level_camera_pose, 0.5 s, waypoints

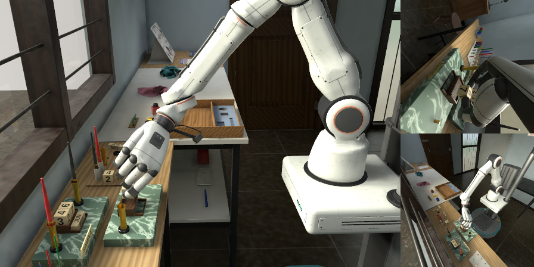R -206 517 836, -64 76 -4, 4 -2 -100, 12, tips 24 43 154, 25 89 156, 9 64 89, -15 60 80, -31 60 72. Base. Camera 592, 0 39 92, 100 1 0
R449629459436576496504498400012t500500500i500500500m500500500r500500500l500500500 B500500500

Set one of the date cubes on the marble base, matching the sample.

R448632460434575497503498400000t501509497i501491496m500499500l501500501
